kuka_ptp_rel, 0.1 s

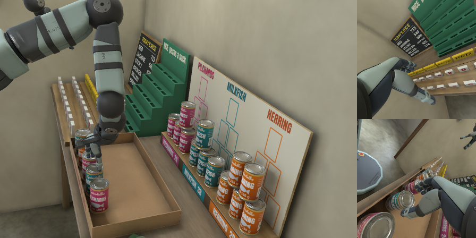R joints 125 23 -52 126 -64 -17 -113, 290 -330 118, 1 -1 -100, 33 94 0, 63, tips 13 1 105, 18 77 105, 4 77 106, -10 77 102. L joints 144 29 42 110 48 -2 -15, 538 176 307, 0 0 -100, -100 0 0, 81, tips 13 10 103, 18 -89 104, 3 -89 105, -11 -90 102. Torso joints 778. Base. Camera -260 -990 669, 75 52 -42, 61 -79 11

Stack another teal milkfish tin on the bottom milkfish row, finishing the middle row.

R: PTP_REL {A1 -0.83, A2 0.57, A3 0.61, A4 -0.45, A5 0.17, A6 0.53, A7 -0.27}
R: GRIP(62.1)
R: SET_thumb({thumb_x -0.1, thumb_y 1.4, thumb_z 0.0})
R: SET_index({index_x 0.0, index_y -0.9, index_z 0.0})
R: SET_middle({middle_x 0.0, middle_y -1.6, middle_z 0.0})
R: SET_ring({ring_x 0.0, ring_y -1.6, ring_z 0.0})
